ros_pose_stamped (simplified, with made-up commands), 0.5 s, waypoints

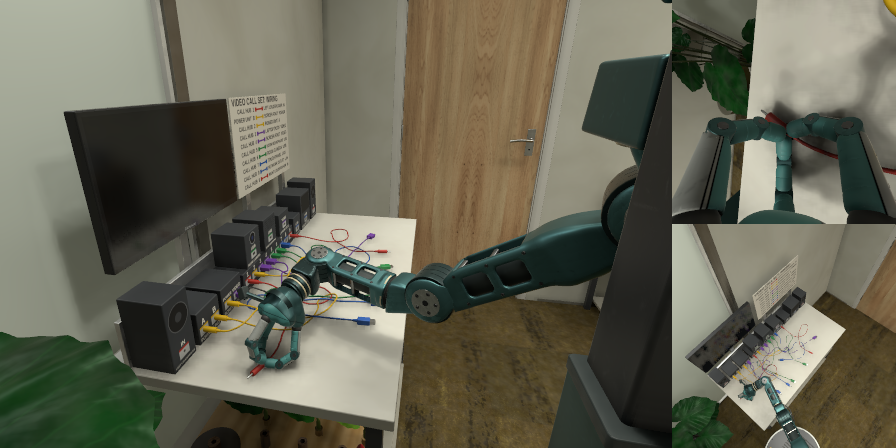R 103 576 7, -52 24 -82, 74 -34 -58, 4, tips 0 -7 134, 11 6 138, -9 5 137. Base. Camera -453 283 535, 91 22 -35, 23 -97 -1
pose: {position: {x: 0.1027, y: 0.5760, z: 0.0070}, orientation: {x: -0.801, y: -0.516, z: 0.163, w: 0.254}}
gripper: {position: 0.0037}
thumb: {thumb_x: 0.0000, thumb_y: -0.0071, thumb_z: 0.1338}
index: {index_x: 0.0109, index_y: 0.0063, index_z: 0.1377}
middle: {middle_x: -0.0093, middle_y: 0.0054, middle_z: 0.1368}
base: {forward: 0.0000, left: 0.0000, turn_left: 0.000}

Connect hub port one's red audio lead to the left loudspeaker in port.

pose: {position: {x: 0.1057, y: 0.5775, z: 0.0349}, orientation: {x: -0.807, y: -0.505, z: 0.162, w: 0.259}}
gripper: {position: 0.0000}
thumb: {thumb_x: 0.0000, thumb_y: -0.0021, thumb_z: 0.1317}
index: {index_x: -0.0016, index_y: -0.0016, index_z: 0.1282}
middle: {middle_x: 0.0030, middle_y: -0.0018, middle_z: 0.1281}
